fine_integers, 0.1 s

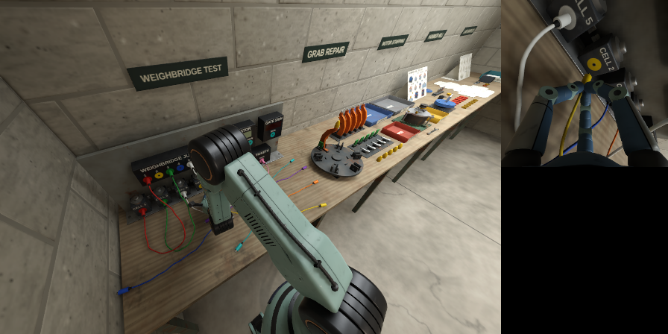R 581 88 894, 90 -5 -42, 16 -88 45, 3, tips 0 -10 146, 7 4 145, -9 7 147. Base. Camera 40 167 1567, 62 -38 -69, -52 -85 0
58075,8756,89447,23579,5590,14813,329,0,-970,14602,704,365,14535,-860,736,14701,0,0,0

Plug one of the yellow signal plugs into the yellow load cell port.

58487,8845,89447,23573,5481,14776,0,0,-693,14475,539,297,14454,-424,263,14435,5,-2,0
